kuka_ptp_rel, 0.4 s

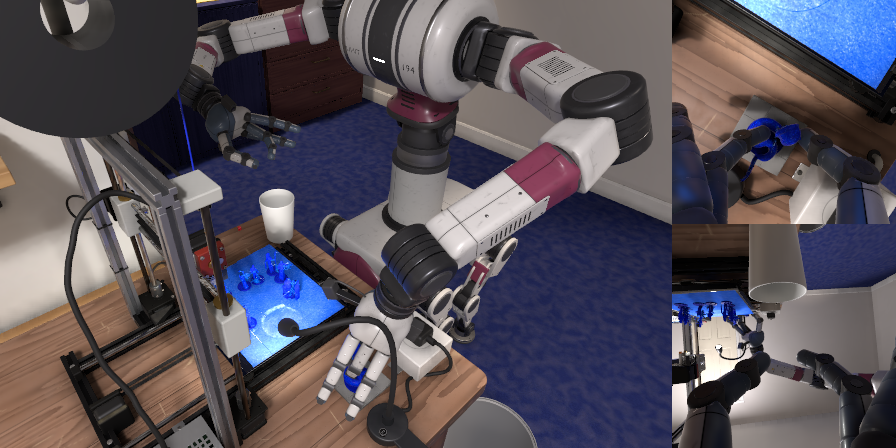R joints 87 48 101 105 133 47 27, 537 -21 941, -10 91 -41, -99 -11 1, 26, tips 0 -23 145, 23 102 129, 0 21 146, -23 102 129. L joints 118 56 53 79 119 55 -145, 645 388 798, 13 -28 -95, -90 -44 1, 26, tips 0 22 144, 23 -95 136, 0 -22 146, -23 -95 136. Torso joints 135. Camera 972 701 1395, -53 -60 -60, -75 66 0

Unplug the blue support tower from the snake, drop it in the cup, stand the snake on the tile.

R: GRIP(26.1)
L: PTP_REL {A1 1.57, A2 0.83, A3 0.05, A4 0.66, A5 -0.21, A6 1.45, A7 0.26}
L: GRIP(27.9)
L: SET_index({index_x 0.0, index_y -2.8, index_z -2.0})
L: SET_ring({ring_x 0.0, ring_y -2.8, ring_z -2.0})
